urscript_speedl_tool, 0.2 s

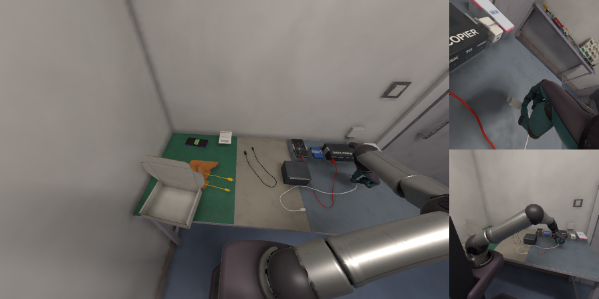R 663 672 394, -10 99 -5, 99 9 -10, 0, tips 17 39 107, 19 52 109, 7 45 63, -10 43 56, -21 41 51. Base. Camera 729, 0 73 68, 100 0 0

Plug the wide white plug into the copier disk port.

speedl(in_tool([0.105, -0.003, 0.019, 0.00, 0.00, 0.00]), a=5)
rq_move(255)
set_thumb([0.000, 0.000, 0.000])
set_index([0.000, 0.000, 0.000])
set_middle([0.000, 0.000, 0.000])
set_ring([0.000, 0.000, 0.000])
set_little([0.000, 0.000, 0.000])
set_base([0.000, 0.000, 0.00])
